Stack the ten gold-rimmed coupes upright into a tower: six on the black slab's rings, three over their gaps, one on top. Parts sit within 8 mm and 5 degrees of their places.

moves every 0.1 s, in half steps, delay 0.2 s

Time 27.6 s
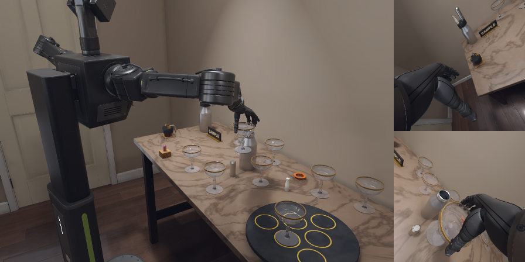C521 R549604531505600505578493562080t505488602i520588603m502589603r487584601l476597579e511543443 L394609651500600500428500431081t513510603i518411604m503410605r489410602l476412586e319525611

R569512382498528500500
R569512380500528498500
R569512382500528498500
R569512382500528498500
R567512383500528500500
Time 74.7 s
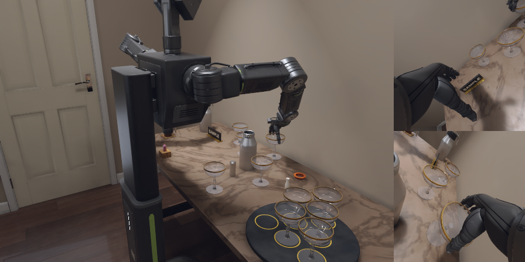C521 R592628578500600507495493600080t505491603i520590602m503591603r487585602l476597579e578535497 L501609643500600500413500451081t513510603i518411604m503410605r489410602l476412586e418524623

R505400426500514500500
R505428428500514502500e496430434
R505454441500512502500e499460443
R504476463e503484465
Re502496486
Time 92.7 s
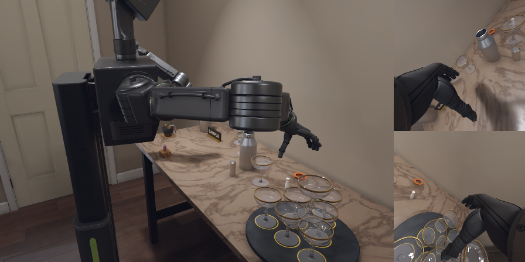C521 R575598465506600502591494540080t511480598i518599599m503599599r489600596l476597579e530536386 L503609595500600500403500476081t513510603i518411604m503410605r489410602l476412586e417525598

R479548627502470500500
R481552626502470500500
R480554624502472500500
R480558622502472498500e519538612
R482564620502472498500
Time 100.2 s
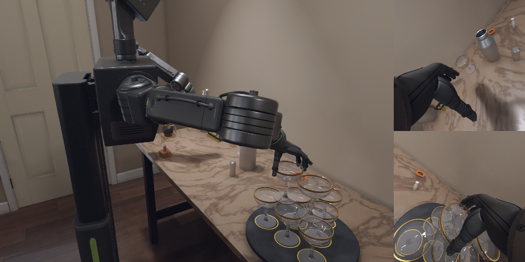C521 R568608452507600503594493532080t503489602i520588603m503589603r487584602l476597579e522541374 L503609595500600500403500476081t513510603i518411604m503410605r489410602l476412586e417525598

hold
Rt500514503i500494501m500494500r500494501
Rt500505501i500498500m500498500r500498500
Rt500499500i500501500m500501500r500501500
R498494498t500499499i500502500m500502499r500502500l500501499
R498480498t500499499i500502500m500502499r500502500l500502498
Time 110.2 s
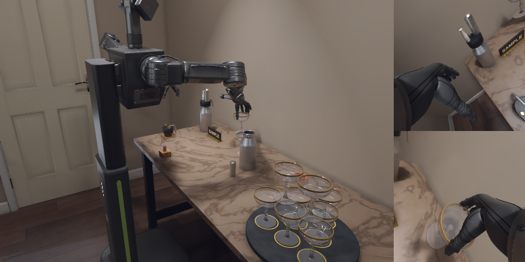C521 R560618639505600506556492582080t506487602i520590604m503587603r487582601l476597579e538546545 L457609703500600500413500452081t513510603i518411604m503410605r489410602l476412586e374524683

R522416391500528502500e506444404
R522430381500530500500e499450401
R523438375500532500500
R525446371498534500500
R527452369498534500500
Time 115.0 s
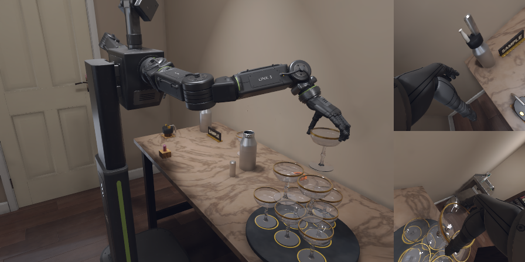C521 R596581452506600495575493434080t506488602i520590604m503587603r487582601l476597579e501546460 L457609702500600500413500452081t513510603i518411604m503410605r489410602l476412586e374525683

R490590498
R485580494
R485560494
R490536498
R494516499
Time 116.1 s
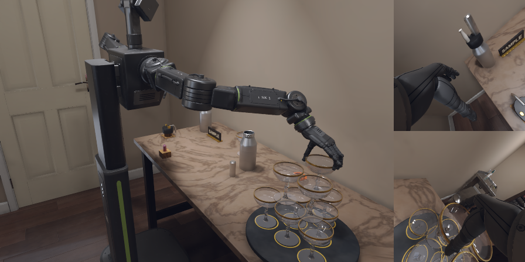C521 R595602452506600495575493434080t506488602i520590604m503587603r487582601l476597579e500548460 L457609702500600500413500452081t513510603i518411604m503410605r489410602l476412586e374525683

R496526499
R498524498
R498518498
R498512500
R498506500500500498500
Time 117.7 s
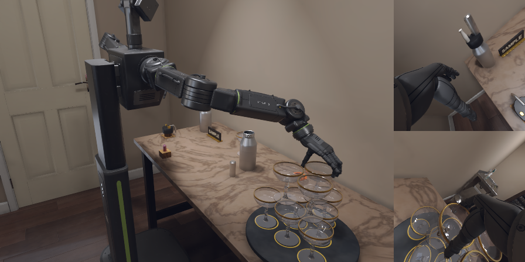C521 R595607452508600496575491434080t506485600i520590604m503589603r487584601l476598578e500548460 L457609702500600500413500452081t513510603i518411604m503410605r489410602l476412586e374525683

R487420547500488500500t505492496i499511494m500511495r501512496l499505494
R480424580500480500500t501496498m501508496r501511496l499503496
R474442605500474502500t504499500i499504497r502509495l500502498
R468466624500470502500i499501498l501499502
R468486632500468502500i499501498r501503499l501498503e498504500
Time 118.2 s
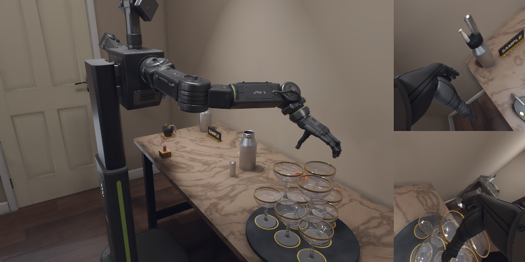C521 R592593464509600497581491442080t509479598i519598600m503600599r488598597l475603572e496548458 L457609702500600500413500452081t513510603i518411604m503410605r489410602l476412586e374525683

R466502635500468500500t499500500l501497504e502506502
R466510635500468500500t501500499i500503497l501497503
R464514635500466502500i500503497l501496503
R464518635500466502500t502500500l500497503
R464520635502466502500i500503497
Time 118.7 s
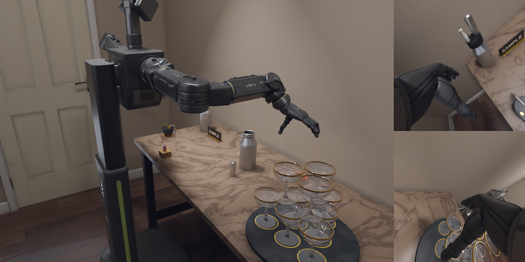C521 R585593493509600498592491463080t512479598i518597601m503600599r489601596l476599577e497548458 L457609702500600500413500452081t513510603i518411604m503410605r489410602l476412586e374525683

R466522635502468502500i500503497
R466522635502468502500i500503497
R466522633500466502500i500503497
R466522633500466502500
R466520633500466502500
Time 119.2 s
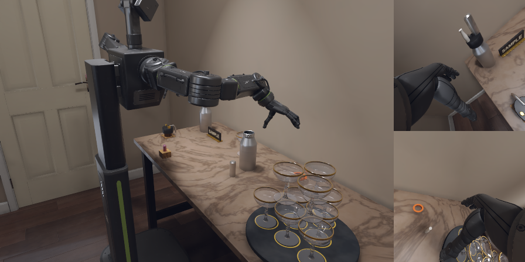C521 R577598525508600500599492490080t513479598i517597601m504600599r489601596l476597579e507545464 L457609702500600500413500452081t513510603i518411604m503410605r489410602l476412586e374525683

R466522633500468502500e570480562
R468522632500468500500e572480572
R468524632500468500500e570480576
R467526630502468500500e568488587
R469530628502468502500e562494592
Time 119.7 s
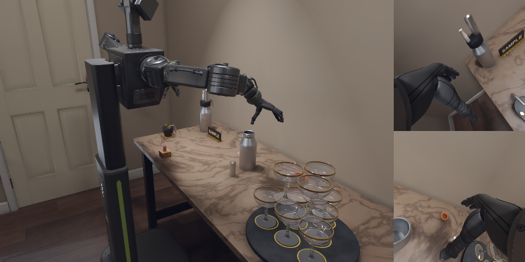C521 R571602552508600501599492512080t513479598i517597601m504600599r489601596l476597579e522541478 L457609702500600500413500452081t513510603i518411604m503410605r489410602l476412586e374525683

R469534626500468500500e560498600
R471542626500468500500
R470548624500470500500
R474558619502470500500
R475566613502472500500e530534605
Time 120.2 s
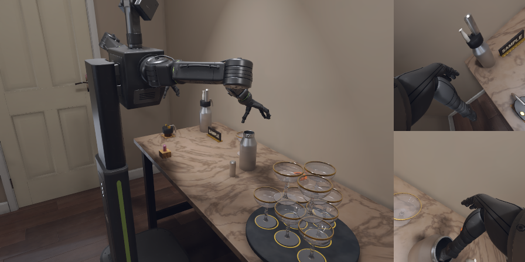C521 R565611580507600502593493535080t513479598i517597601m504600599r489601596l476597579e535542500 L457609703500600500413500452081t513510603i518411604m503410605r489410602l476412586e374525683

R477578605502474500500e522540606
R482584594500476500500
R487576575500480500500
R490564552502486500500
R494542529
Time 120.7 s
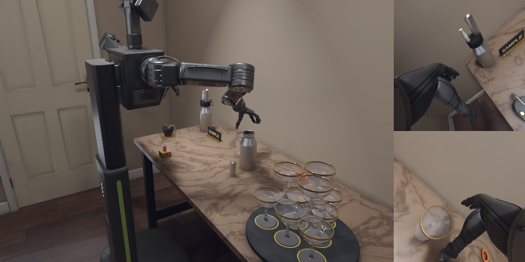C521 R560627603506600503585494552080t513479598i517597601m504600599r489601596l476597579e540550522 L457609703500600500413500452081t513510603i518411604m503410605r489410602l476412586e374525683

R498522510
hold
hold
hold
hold
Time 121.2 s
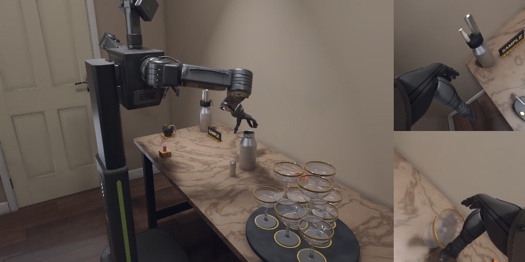C521 R560633607506600504583493555080t513479598i517597601m504600599r489601596l476597579e540554526 L457609703500600500413500452081t513510603i518411604m503410605r489410602l476412586e374525683

hold
R503500493
hold
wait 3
R499512496
R499526496
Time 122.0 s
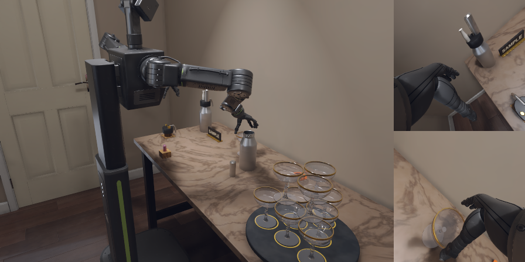C521 R560633607506600504583493555080t513479598i517597601m504600599r489601596l476597579e540555525 L457609703500600500413500452081t513510603i518411604m503410605r489410602l476412586e374525683

R497536496500498500500
R500536498
R498528498e498512512
R500518498e499504508
Re499504508
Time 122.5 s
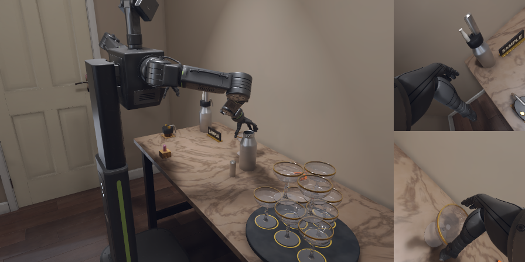C521 R560640607506600504583493556080t513479598i517597601m504600599r489601596l476597579e539559527 L457609703500600500413500452081t513510603i518411604m503410605r489410602l476412586e374525683

hold
hold
hold
Rt493500500i501498501m500497503r500497503
Rt491506502i501496502m500492502r500491503
Rt493512505i501491504m499491503r499491503
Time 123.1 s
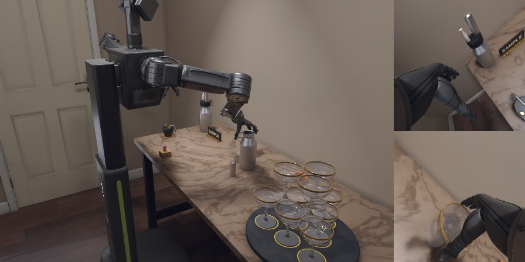C521 R560641607506600504583493556080t512479598i517596601m504600600r489600597l476597579e539559527 L457609703500600500413500452081t513510603i518411604m503410605r489410602l476412586e374525683

Rt497510504i501491504m499491502r498491503
Rt501515504i500498501m499493502r498491502
Rt502522505m500493501r499491502
Ri499491503m500493502r500491502
Rt500517504i500488504m500492501r500491501
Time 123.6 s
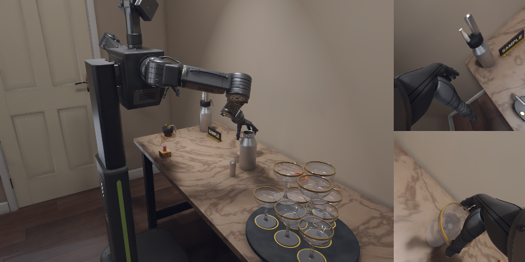C521 R560641607506600504583493556080t506490602i519593603m502589603r487585601l476597579e539559527 L457609703500600500413500452081t513510603i518411604m503410605r489410602l476412586e374525683

Rl501500500
hold
Rt499519504i499493503m500494501r501495501
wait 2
R499486496
R499466496
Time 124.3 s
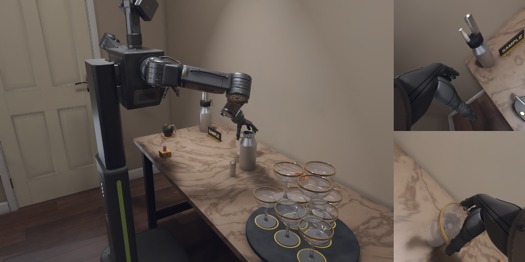C521 R560641607506600504583493555080t505488602i519591603m502588604r487583602l476597579e539559527 L457609703500600500413500452081t513510603i518411604m503410605r489410602l476412586e374525683

R505430493500502500500
R510400488500504500500e507440479
R521380479500508500500e505426469
R532374469500510500500e502422459 Le502502502
R544380455500514500500e496432448
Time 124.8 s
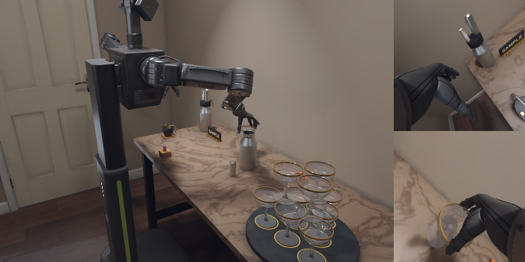C521 R563623605506600504585493553080t505488602i520590604m502588604r487583602l476597579e540550522 L457609703500600500413500452081t513510603i518411604m503410605r489410602l476412586e374524683

R552386444500516500500e491440441
R560396428500518500500e486448437
R562406418500520500500e482454436
R559416406500522500500e477462429
R553426397500524500500e475476431
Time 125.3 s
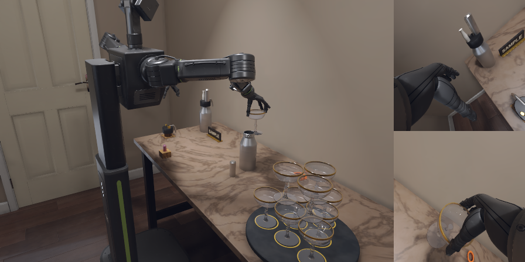C521 R574602593507600503590493543080t505488602i520590604m502588604r487583602l476597579e538536509 L457609703500600500413500452081t513510603i518411604m503410605r489410602l476412586e374524683

R546436388500526500500e470484426
R538446379500526500500e463492419
R527454372498526500500e459498417
R518460368498528500500e453506414
R510466367498528500500e449514417
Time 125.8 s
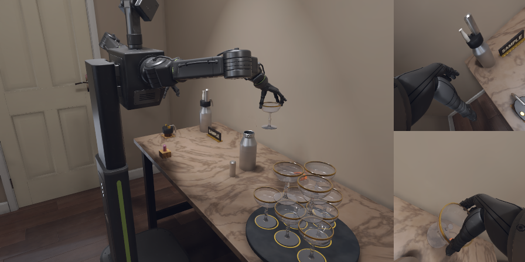C521 R584588568507600502597493525080t505488602i520590604m502588604r487583602l476597579e530533491 L457609703500600500412500452081t513510603i518411604m503410605r489410602l476412586e374525683

R506470366500528498500e443516420
R502472364500528500500
R500474365498528500500
R496474365498528500500
R496474365498528500500
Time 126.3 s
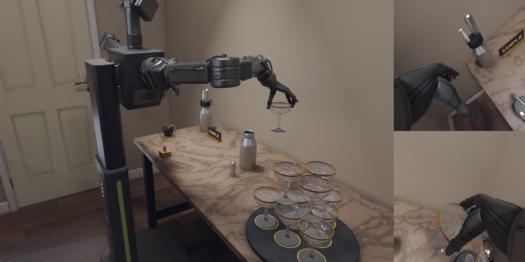C521 R585581536507600501600493502080t505488602i520590604m502588604r487583602l476597579e518537473 L457609702500600500413500452081t513510603i518411604m503410605r489410602l476412586e374525683

R493474363498528500500
R493474363498528500500
R493474363498528500500
R493476363498528500500
R493476363498528498500
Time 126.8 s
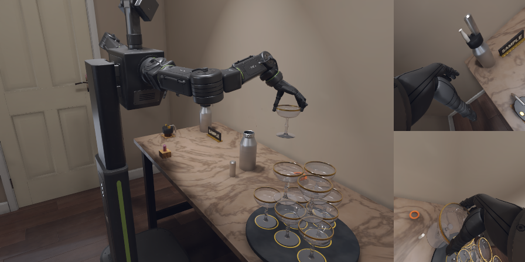C521 R585576507507600499598493482080t505488602i520590604m502588604r487583602l476597579e504545462 L457609702500600500413500452081t513510603i518411604m503410605r489410602l476412586e374525683

R493478363498530498500
R491478364498530500500
R491480364500530500500e461500482
R491484362500528500500e463488483
R491490362498528498500e463478483
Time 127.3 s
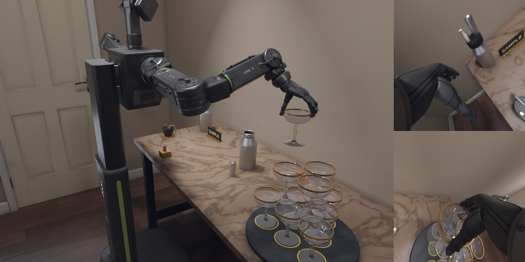C521 R583572480506600498593494463080t505488602i520590604m502588604r487583602l476597579e493550457 L457609702500600500413500452081t513510603i518411604m503410605r489410602l476412586e374525683

R491496364498528498500e468474487
R490504370498528500500e472470490 Le500500500
R491512390498524500500e481476493
R493518416498518498500
R494514450498510498500
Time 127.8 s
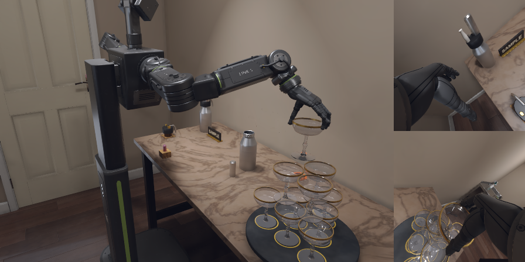C521 R582572451505600497583494445080t505488602i520590604m502588604r487583602l476597579e486545454 L457609702500600500413500452081t513510603i518411604m503410605r489410602l476412586e374525683

R496508474
R497502492498502500500
hold
hold
R498496500
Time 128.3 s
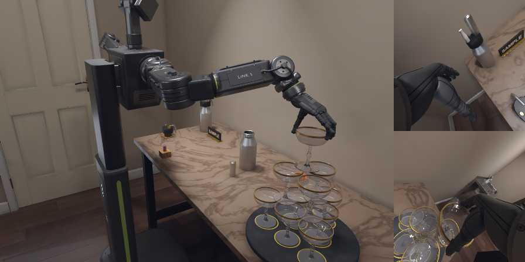C521 R581574444506600496580493441080t505488602i520590604m502588604r487583602l476597579e485544453 L457609702500600500413500452081t513510603i518411604m503410605r489410602l476412586e374525683

hold
R498498500502500498500
R498504502505500495500
R500510502507500493500
R500514502
R498516500503500495500
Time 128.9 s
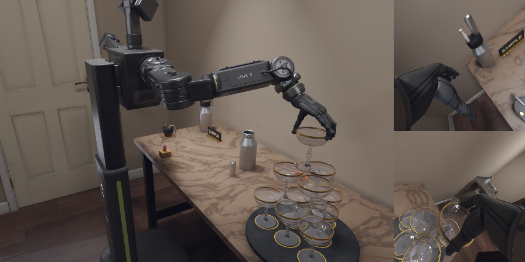C521 R582575445508600498580493441080t505488602i520590604m502588604r487583602l476597579e484544453 L457609702500600500413500452081t513510603i518411604m503410605r489410602l476412586e374525683

R496518501
R496516501
R498512500
R498506500
hold
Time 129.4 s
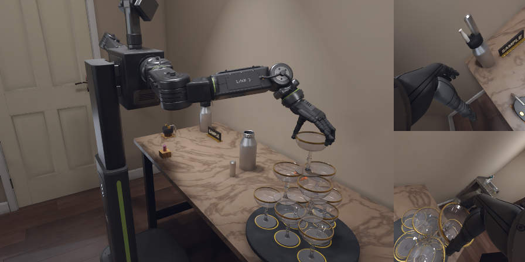C521 R582579445510600500580492441080t505488602i520590604m502588604r487583602l476597579e483544453 L457609702500600500413500452081t513510603i518411604m503410605r489410602l476412586e374525683

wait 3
R496498501
R496498503
hold
R496498503
hold
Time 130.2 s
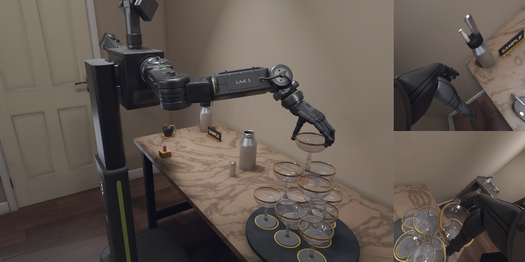C521 R582580445510600500580492441080t505488602i520590604m502588604r487583602l476597579e483544453 L457609702500600500413500452081t513510603i518411604m503410605r489410602l476412586e374525683

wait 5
Rt500509502i499497501m500497500r500497500
Rt500501500i500501500m500500501r500500501
R498496500t500499500m500501500r500501500l500501499
R498494500t500499499i500502499m500502500r500502500l500502498
R498480500t500498499i500503499m500503500r500502500l500503497
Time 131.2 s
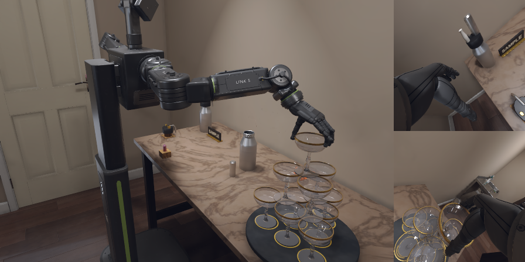C521 R582580445510600500580492441080t505487601i520591604m502589604r487584603l476597579e483544453 L457609702500600500413500452081t513510603i518411604m503410605r489410602l476412586e374525683

R499464504t500498499i500504498m500503500r500503500
R502444524500496500500t503493496i500512493m500511494r501508498l499505495
R506430550498490500500t504494497i499508495m501509495r501512495
R509438584498482502500t503496498i499506496r501510495l500502498e523482507 Le500502500
R513458611498478502500t504499500i499503497r501507496l500501499e528480510
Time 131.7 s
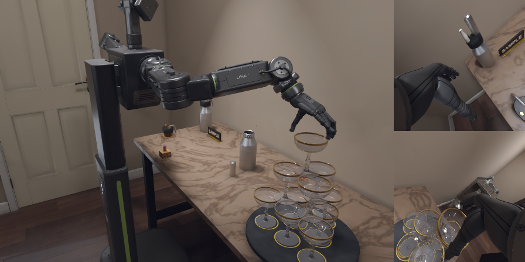C521 R583570451510600500582492444080t508480598i519597601m503599599r488595599l475602574e485544453 L457609702500600500413500452081t513510603i518411604m503410605r489410602l476412586e374525683

R514482629498474502500t504500500i499503497l501499501
R513496636496472503500i500503497r501502499l501498502
R509502636496472503500i500503497m500499500l501497503
R505504637498472502500t501500500i500503497l501496504
R498504632498474502500i500503497
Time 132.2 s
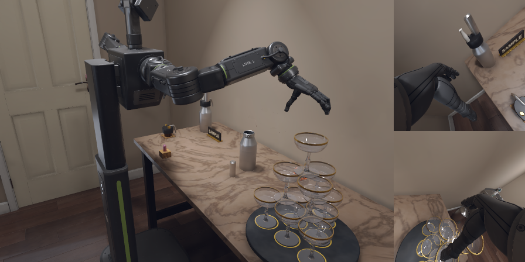C521 R585566476508600498591492459080t512480598i518597601m503600599r489600596l476600576e492541456 L457609702500600500413500452081t513510603i518411604m503410605r489410602l476412586e374525683

R494502622498476502500i500503497
R493500598498480500500i500503497
R492500570500486500500i500503497
R494500537500492500500i500503497
Ri500503497
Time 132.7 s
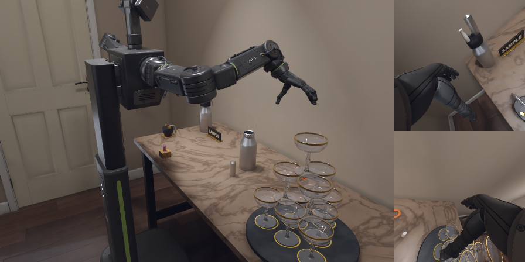C521 R585567501507600498597492475080t513480598i517597601m503599599r489600596l477597579e501542460 L457609702500600500413500452081t513510603i518411604m503410605r489410602l476412586e374525683

R496498503i500503497
Ri500503497
Ri500503497
Ri501503497
Ri501503497
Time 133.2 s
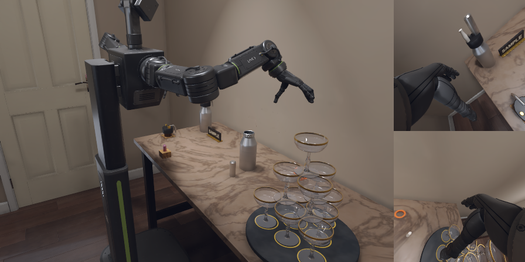C521 R585567503507600498597493476080t513480598i517597601m503599599r489600596l477597579e502542461 L457609702500600500413500452081t513510603i518411604m503410605r489410602l476412586e374525683

Ri501503497
Ri500503497
Ri500503497
Ri500503497
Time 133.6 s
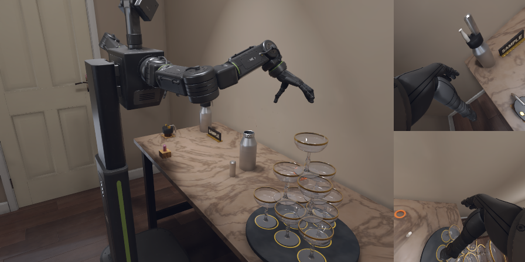C521 R585567503507600498597493476080t513480598i518597601m503599599r489600596l477597579e502542461 L457609702500600500413500452081t513510603i518411604m503410605r489410602l476412586e374525683

Ri500503497
Ri500503497
Ri500503497
Ri500503497
Ri500503497
Ri500503497
Ri500503497
Ri501503497
Ri501503497
Ri500503497
Ri500503497
Ri500503497
Ri500503497
Ri500503497
Ri500503497
Ri500503497
Ri501503497
Ri501503497
Ri501503497
Ri500503497
Ri500503497
Ri500503497
Ri500503497
Ri500503497
done
